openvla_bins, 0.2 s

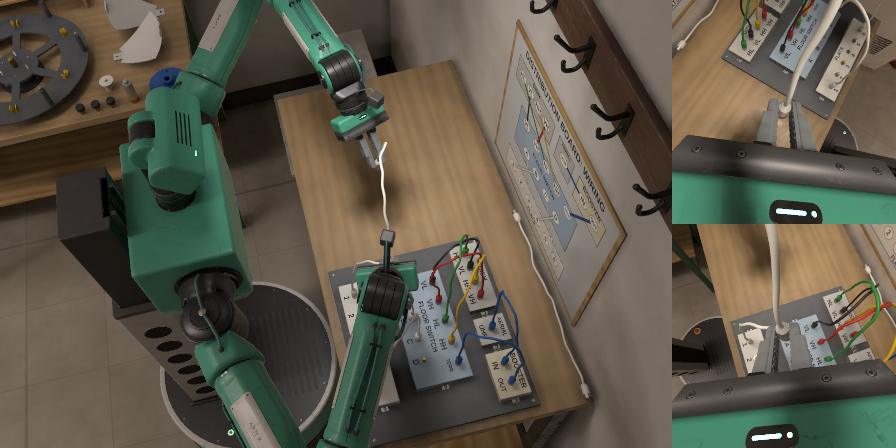R 110 80 1402, 14 -23 96, 98 -12 -17, 13. L 87 -140 1530, 38 84 38, -83 49 -25, 13. Base. Camera 1542, -9 -49 -87

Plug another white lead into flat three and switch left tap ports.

127 128 128 130 129 129 0 129 129 127 127 128 129 1 128 128 128
